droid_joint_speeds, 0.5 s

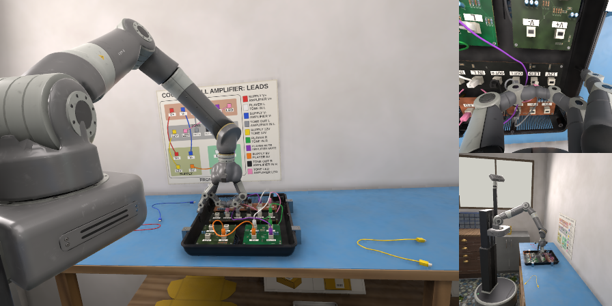R joints -29 59 -36 96 -114 -54 49, 624 49 61, -3 7 -100, -37 92 8, 0, tips 0 -10 157, 30 95 176, 0 6 159, -30 95 176. Torso joints 892. Base. Camera -128 -424 437, 85 50 -19, 49 -87 -8

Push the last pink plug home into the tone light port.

[-0.02, -0.02, -0.05, -0.10, -0.04, -0.12, 0.15, 1.00, 0.000, -0.004, 0.002, 0.000, -0.015, 0.005, 0.000, 0.009, 0.008, 0.000, -0.011, 0.006, 0.000, 0.000, 0.000, 0.000]
